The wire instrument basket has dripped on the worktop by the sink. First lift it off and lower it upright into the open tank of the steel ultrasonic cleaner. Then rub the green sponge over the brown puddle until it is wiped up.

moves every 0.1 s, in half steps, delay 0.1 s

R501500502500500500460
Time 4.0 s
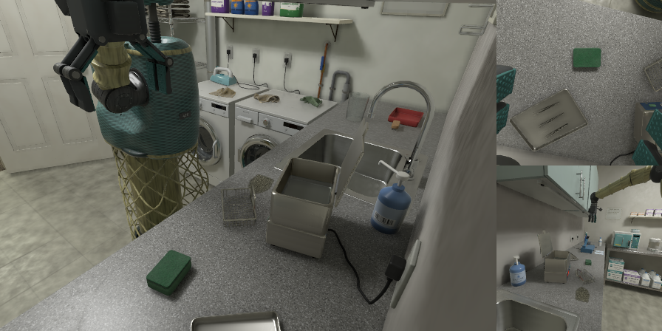C531 R448535354500600500565500576112e401462463

R505504506500502500460
R512512516500504500460
R525526535500510500463
R537540551500514500500
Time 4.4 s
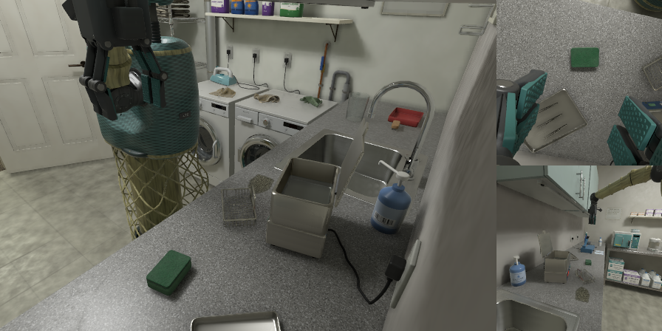C531 R450537356500600501566499575065e402462464

R545550563500518500500
R549554568500520500500
R552558569500520500500
R552558569500520500500
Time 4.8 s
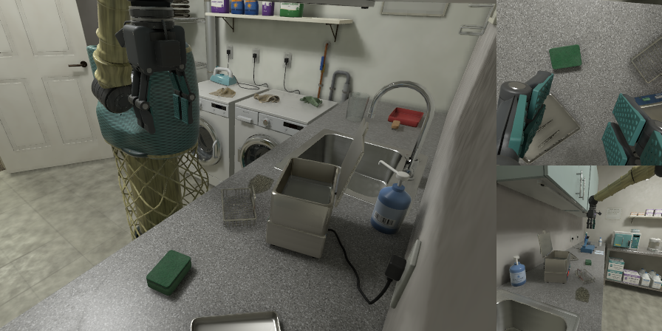C531 R458547368500600500575500566060e409461474

R552558569500520500500e551506553
R550558570500520500500
R551558571500520500500
R552558569500520500500
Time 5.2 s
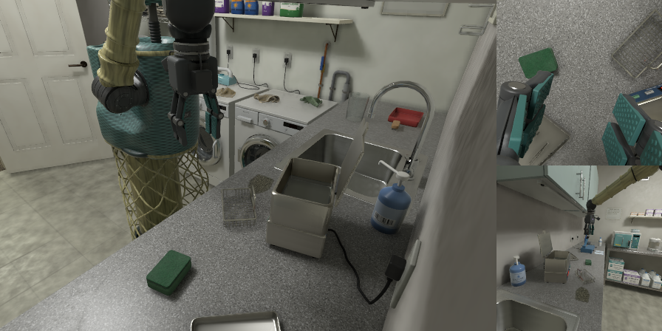C531 R471562385500600500585500552060e420462485

R552558569500520500500
R552560569499520498500
R550560570499520498500e516504521
R549560568502520499500e497498497
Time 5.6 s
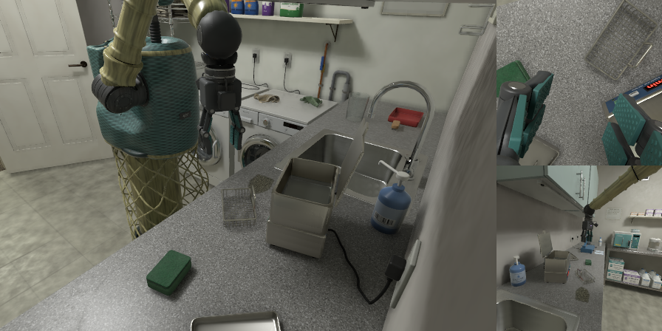C531 R482575401500600499592500538060e431465495

R545562565502520499500e495500489
R547566564502520499500e505504491
R550568565502518499500e511508490
R549568563500518500500e514510483
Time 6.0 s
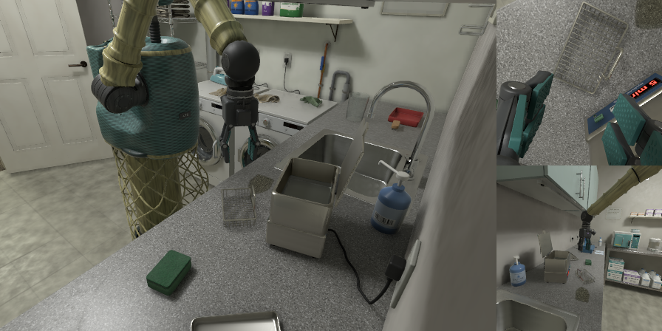C531 R493589415500600500597500524060e432466495

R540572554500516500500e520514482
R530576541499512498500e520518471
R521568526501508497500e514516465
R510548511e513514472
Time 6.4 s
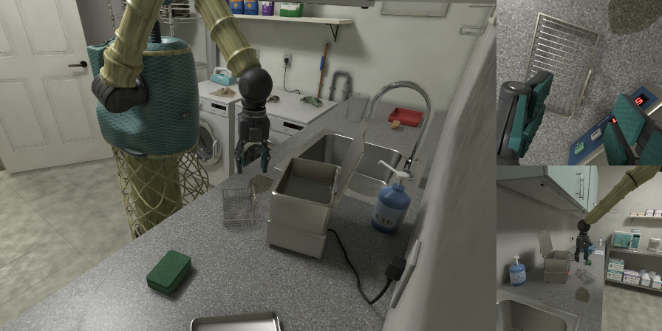C531 R501605426500600499599500513060e436469491

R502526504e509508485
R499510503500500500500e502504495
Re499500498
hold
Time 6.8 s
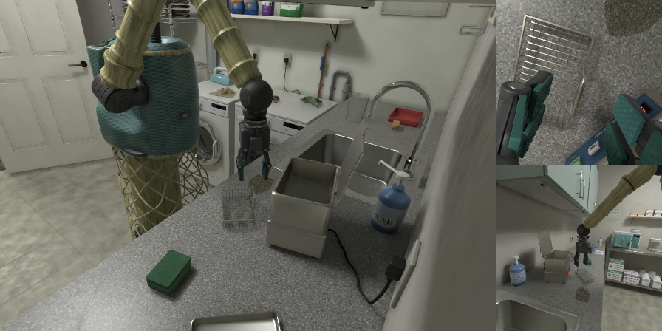C531 R501611427500600500599500513060e438471488

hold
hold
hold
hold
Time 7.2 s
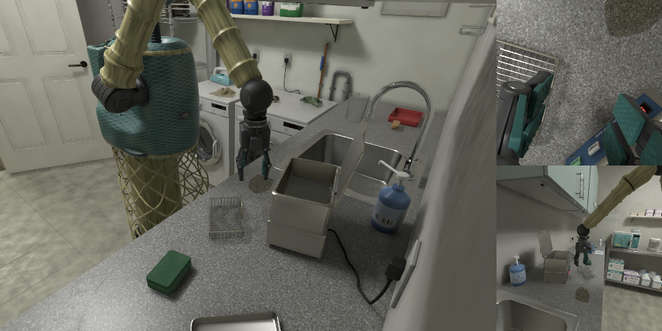C531 R501611427500600500599500513060e438471487

R499500498500500500473
R492502488
R484504474
R474508457
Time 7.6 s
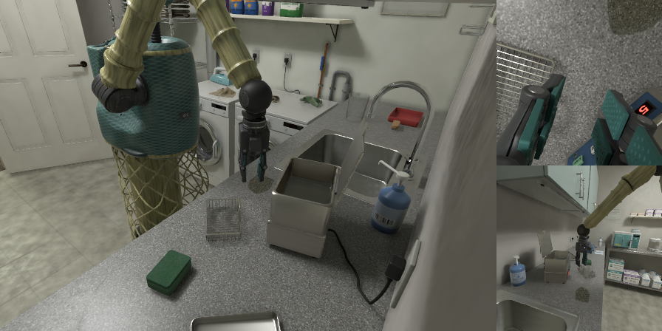C531 R500611425500600500599500513032e438471487

R465514443
R467528447
R475540461
R486546480
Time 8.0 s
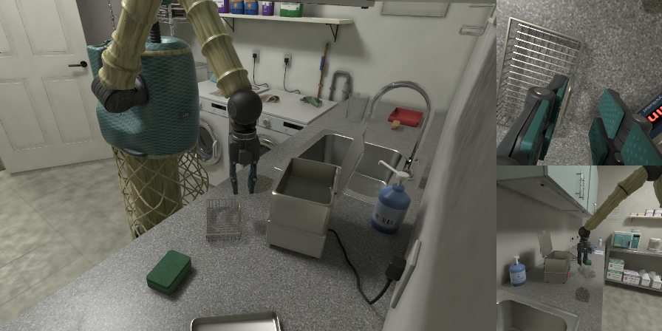C531 R494616414500600501599500513033e436473477

R495546494
R498538501
R501528502
R501514502
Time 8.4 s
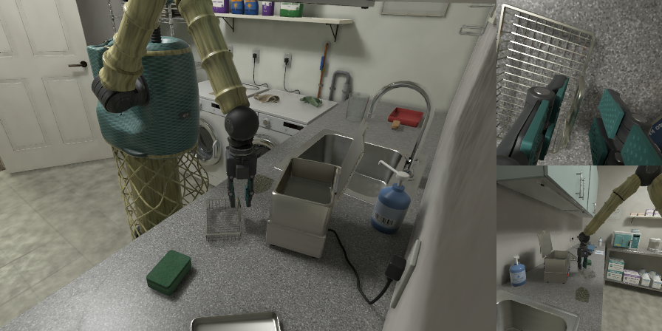C531 R493625412500600500599500513033e439477471

hold
R500498500
hold
R500500500500500500467
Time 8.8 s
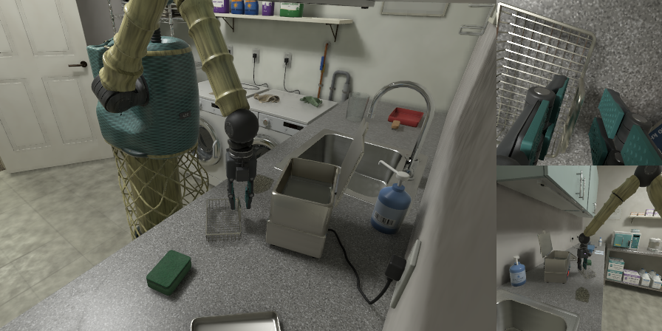C531 R493626412500600500599500513033e440478471

hold
hold
hold
hold
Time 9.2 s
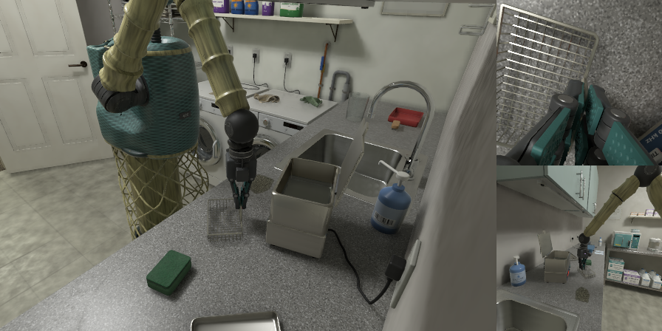C531 R493626412500600500599500513005e440478471

hold
R500496500
R500482500
R500464500500498500500
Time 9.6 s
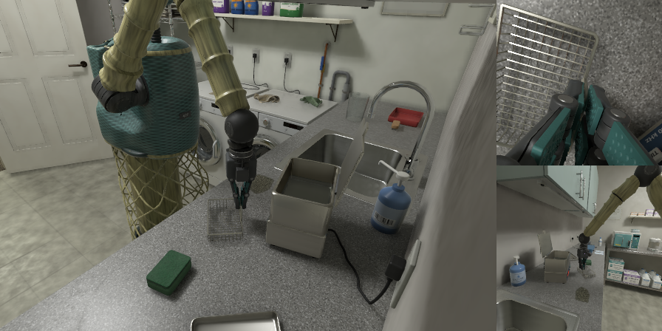C531 R493625412500600500599500513005e440478471

R499438503500494500500
R499416503498490501500
R497402503499476503500
R494400507501462502500
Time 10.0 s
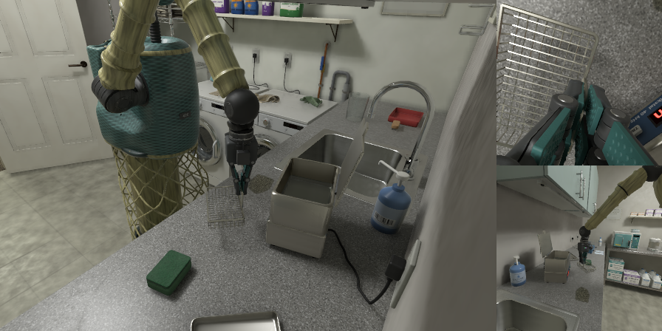C531 R492611412500600499598500519005e434472476

R493408508503450501500
R492418506502444499500
R495426504500444500500
R501434506501444502500
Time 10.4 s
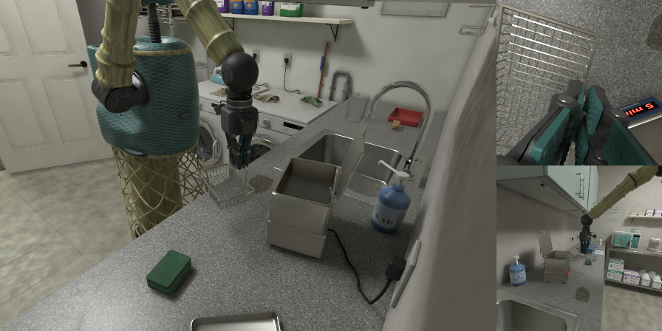C531 R491591414501600500584500554005e419464477

R505444506501444502500
R505452502500444500500
R511460499500444500500
R517466499503444501500
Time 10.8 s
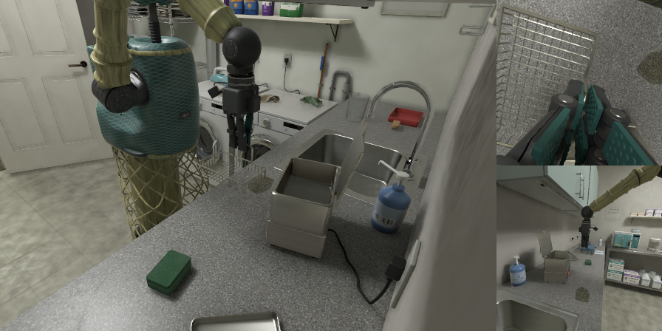C531 R492579414500600499553500585005e407461473

R525476497501444502500
R532484494500442500500
R536490492500442500500
R540492490502444499500
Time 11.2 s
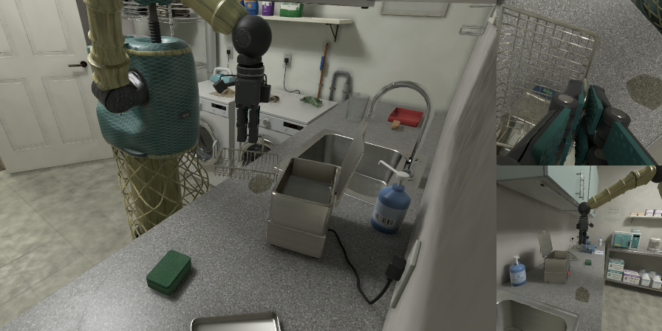C531 R498574413500600500512500599005e402463463

R544498491502444499500
R546500490500444500500
R546502490499444498500
R546500490499444498500
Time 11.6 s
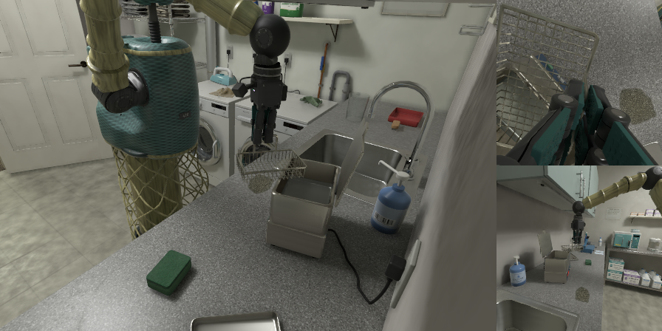C531 R507573411499600500469500595005e404469452

R545502488500444500500
R545504488500444500500
R548506489502444499500
R548504489501444497500
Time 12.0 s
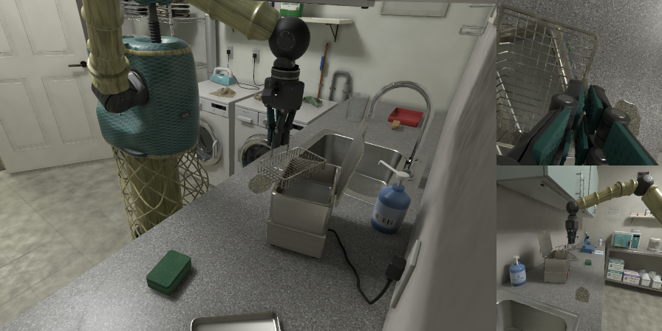C531 R517574408499600500432499574005e409476442

R545506488499446498500
R541506490499452498500
R532506494500464500500
R520504495500476500500
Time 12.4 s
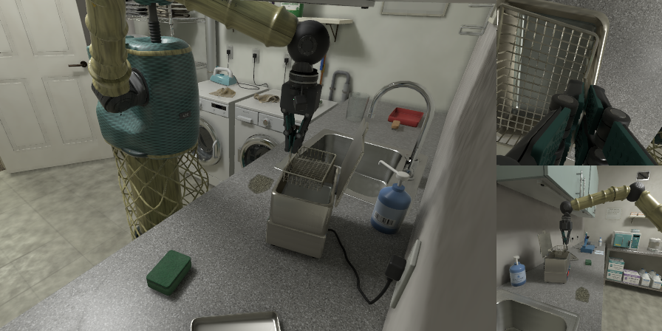C531 R526575406499600500410499543005e415485435

R510502498499488498500
hold
hold
hold
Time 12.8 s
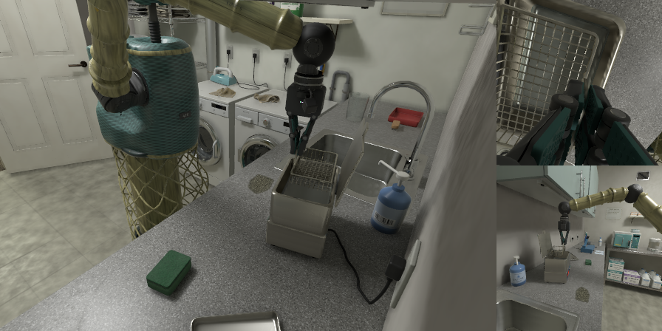C531 R528576405500600500406500535005e417487433

hold
R497510497
R494524496
R497542497
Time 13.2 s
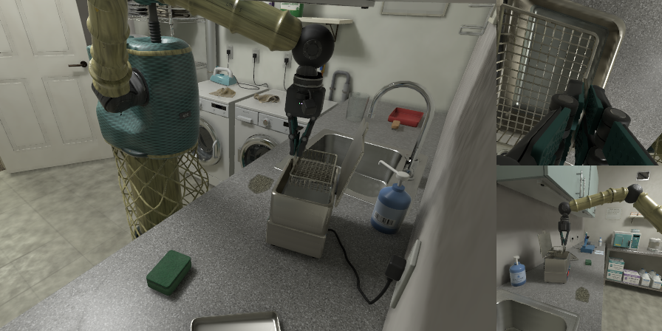C531 R528577405500600500407500536005e416487433

R497554499
R500560500
R500560500
R498558501e510522484
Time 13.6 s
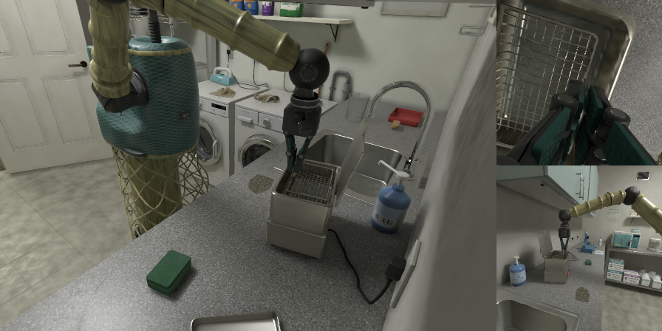C531 R528589404500600500407500536005e418490431

R498552501e509520485
R499540503e508514490
R501526502
R501520502
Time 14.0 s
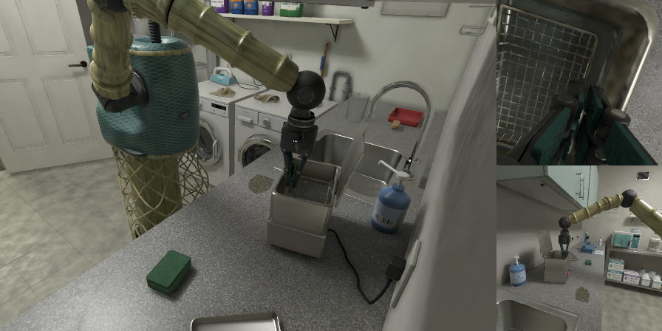C531 R528600404500600500407500536005e421494428

R498516501
R498512501
hold
hold
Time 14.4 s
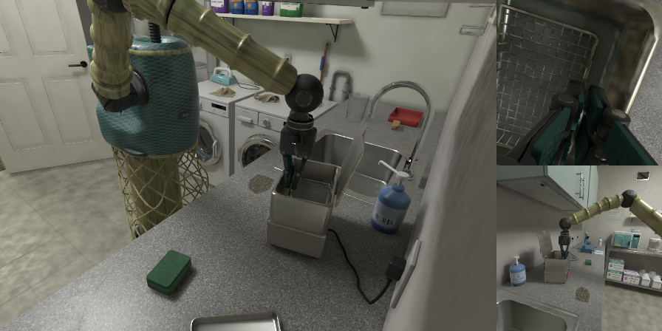C531 R528601404501600500407501536005e421495427

R498514501501500502510
R498514501501500502508
R499510498
hold
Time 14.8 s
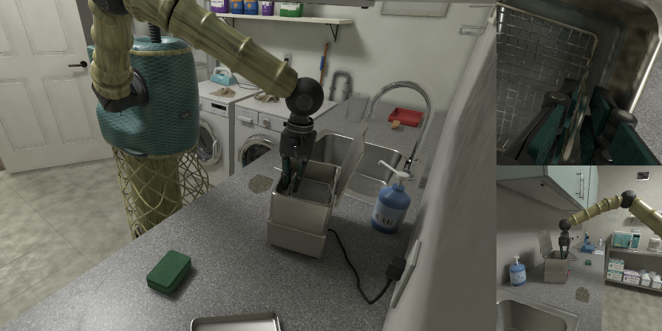C531 R528603404500600500407500536014e421495427

R501492502
R501488502
R500482500
R500472500
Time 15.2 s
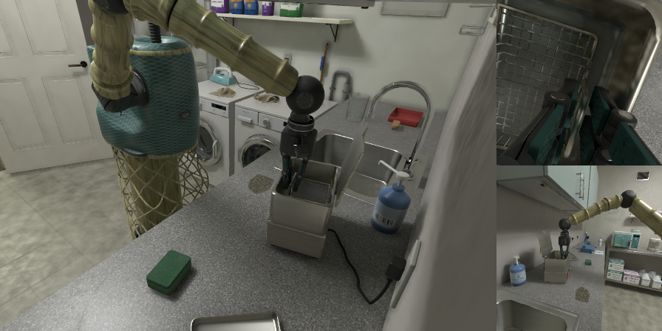C531 R528601404500600500407500536014e421495427

R501456502
R501440502
R501438502
R501450502
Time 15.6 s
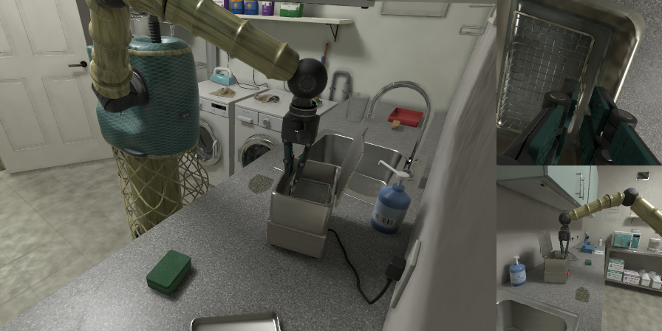C531 R528591404500600500407500536014e419492429

R500472500
R500488500
R500498500
hold
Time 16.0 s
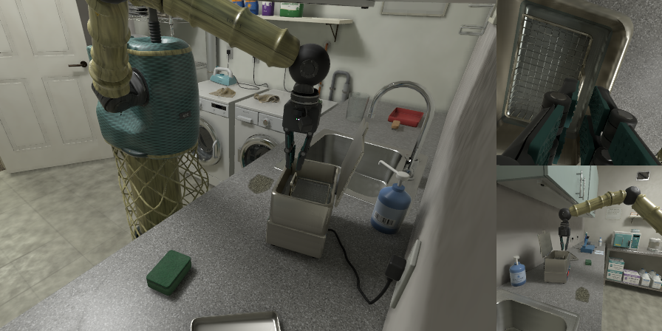C531 R528585404500600500407500536014e417490431

hold
R488502492500500500540
R469504481500500500540
R446508465500502500540
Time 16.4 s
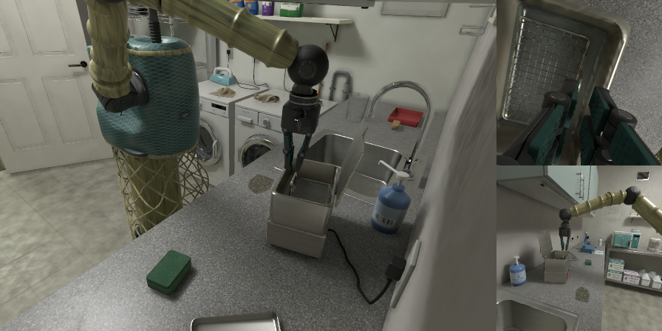C531 R526586403500600500407500536017e417490430

R428512454500502500540
R418514447500504500540
R413514445500504500525e427502470
R410518444e426506468
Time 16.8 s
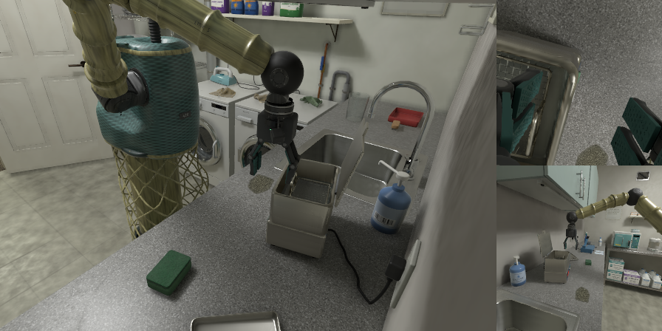C531 R510589392500600500407500538088e405489426

R411524446e429506471
R412528448501502502500e433508474
R413534450e436512477
R414538452e436514477
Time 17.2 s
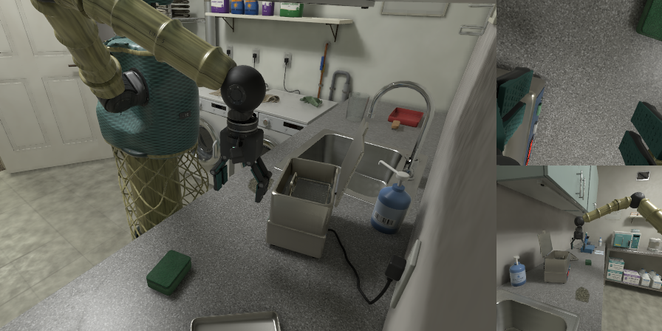C531 R493593382500600500408500539091e389490419

R415542454498500501500e439516478
R415544455e441520477
R417546455
R418548456
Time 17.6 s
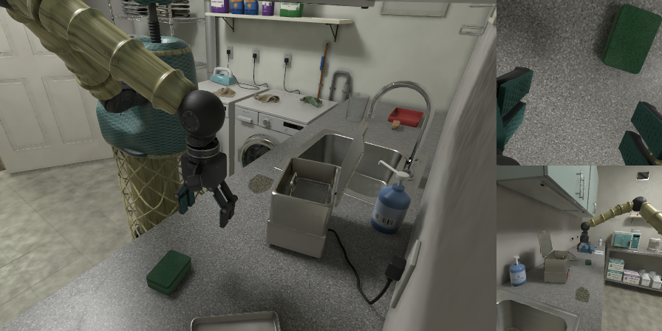C531 R472604370500600500408500539091e375494414

R419554458
R428558463
R441558468
R463550482
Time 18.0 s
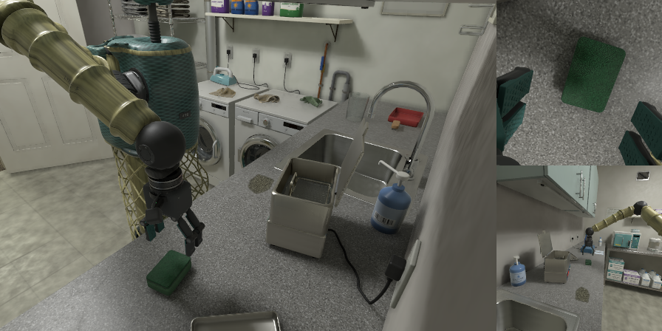C531 R456616360500600500408500539091e363500409

R483538492
R497518499
hold
hold
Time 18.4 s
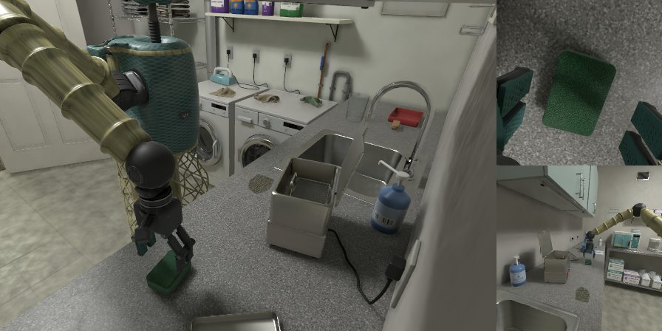C531 R452623358500600500408500539091e362503407

R499498503
R501500502
R502510504e499508494
R503520505
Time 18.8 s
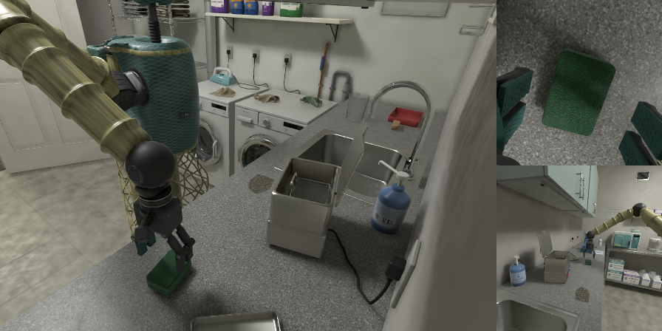C531 R452623358500600500408500539091e362503407

R503536505
R502548504
R502546504
R499536503
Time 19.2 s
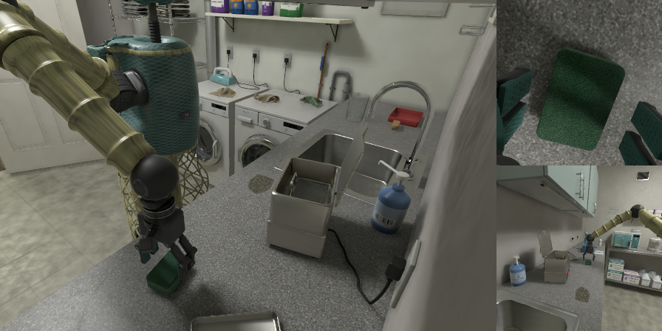C531 R453632359500600500408500539091e364506404

R499526503
R501518502
R501510502
hold
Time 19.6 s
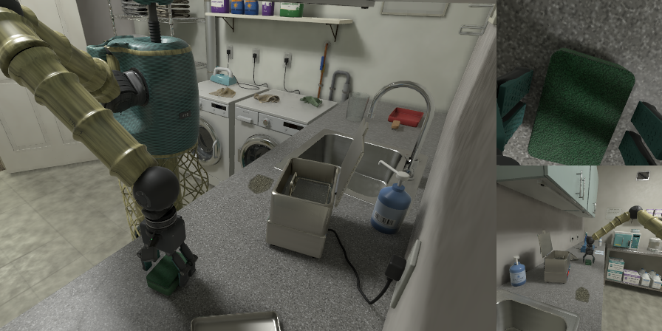C531 R453638359500600500408500539091e366508403

hold
hold
hold
hold
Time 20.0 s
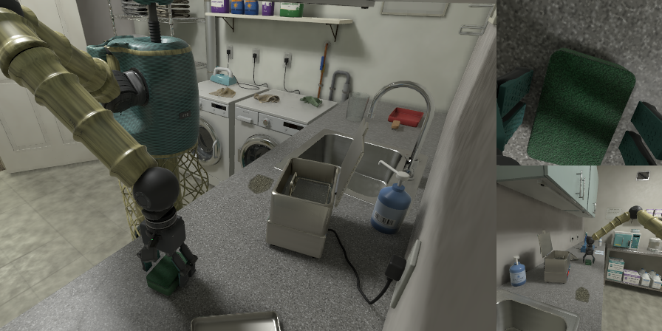C531 R452638360500600500408500539091e367509403

hold
R501498502
hold
hold
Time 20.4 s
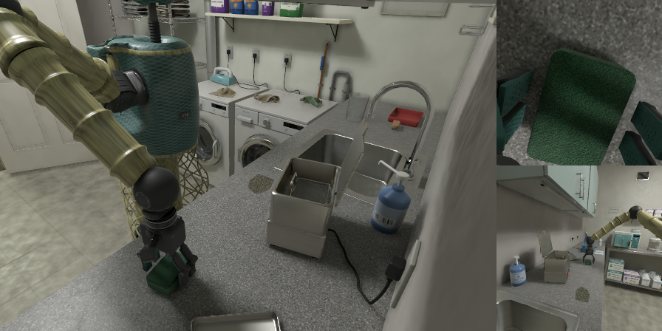C531 R453638360500600500408500539091e367509403

R501500502500500500460
R501500502500500500460
R501498502500500500460
R500498500500500500470
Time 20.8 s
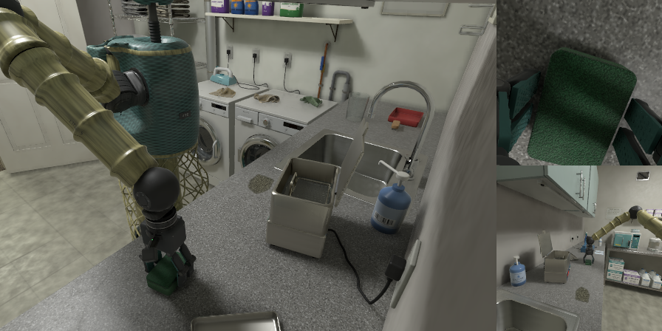C531 R453638360500600500408500539080e367509403

hold
hold
hold
R501502502500500500497
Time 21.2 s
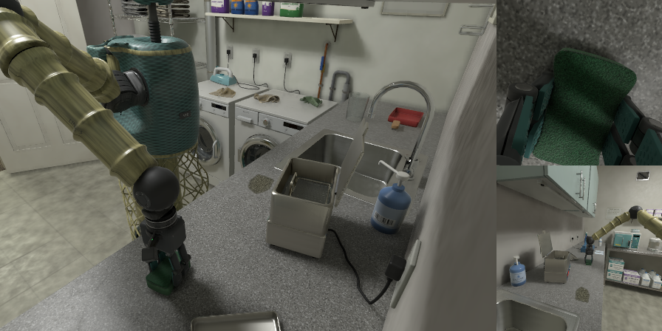C531 R453637360500600500408500539053e366509403

R501492502
R501478502
R508464512500496500500
R516454530500492500500e491480515
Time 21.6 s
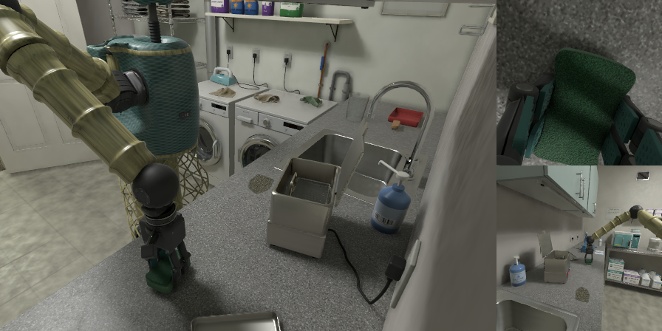C531 R453636360500600500408500539052e366508403

R526456552500486500500e498476519
R537470575500478500500e511474519
R543482588501476502500e523476516
R545492594501474502500e528480513
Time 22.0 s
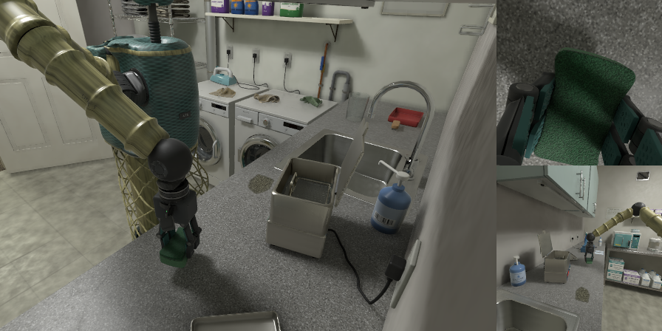C531 R459627373500600500403500526052e366502407

R545496594500474500500
R545500594502474499500
R546500595502474499500
R546502595502474499500
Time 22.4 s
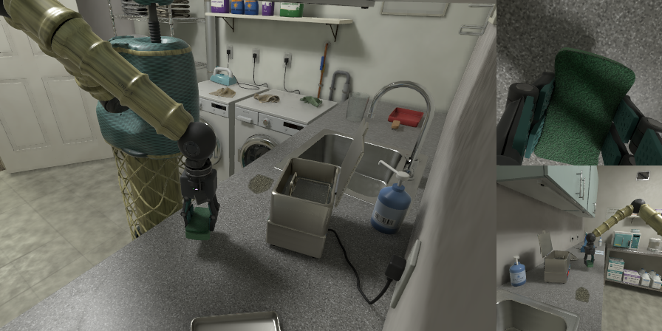C531 R469626393500600500400500507052e373498411

R547502593502474499500e545490512
R547504593502474499500e547494511
R545504594502474499500e552494513
R545506594500474500500e556494516
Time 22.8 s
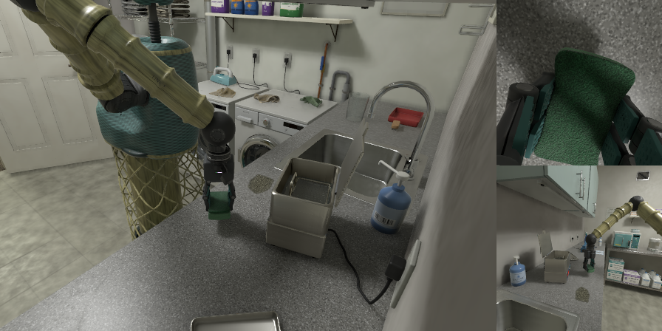C531 R479627414500600500401500487052e384494414

R545508594500474500500
R545512594502474499500
R543516588502474499500
R542520582502476499500
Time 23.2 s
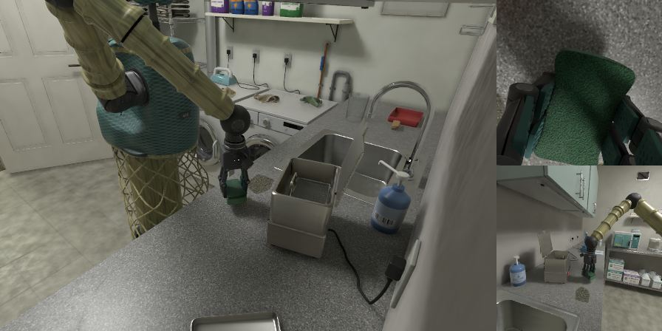C531 R488629434500600499406499467052e398493419

R534518568502480499500
R523514549502486499500
R513508527502492499500
R504504509
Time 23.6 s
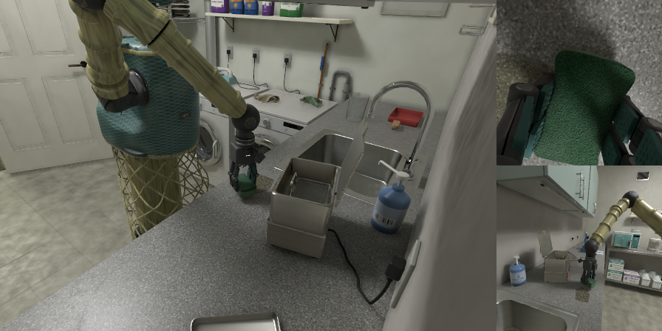C531 R495633448500600500411499455052e410494423

hold
hold
hold
R506514504
